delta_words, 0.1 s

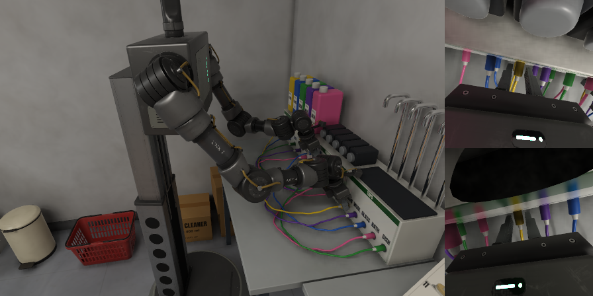R 423 692 806, 42 91 6, 14 0 -99, 26. L 388 623 1050, 41 91 6, 14 0 -99, 26. Base. Camera 745, -3 46 89, 100 6 0

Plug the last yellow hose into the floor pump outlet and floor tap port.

R left 6 up 14 near 1 tipaway 0 L left 5 up 15 near 1 tipaway 0 B500500500
